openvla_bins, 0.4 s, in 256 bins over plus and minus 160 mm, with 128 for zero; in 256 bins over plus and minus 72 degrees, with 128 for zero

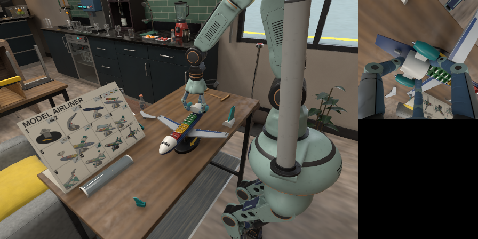R 80 -56 994, 4 83 55, -48 50 -72, 57, tips 0 -40 147, 31 18 146, -30 17 146. Base. Camera 631, -5 -84 -54

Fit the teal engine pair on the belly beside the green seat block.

128 137 134 128 128 128 76 128 128 128 128 128 128 128 128 128 128 128 128
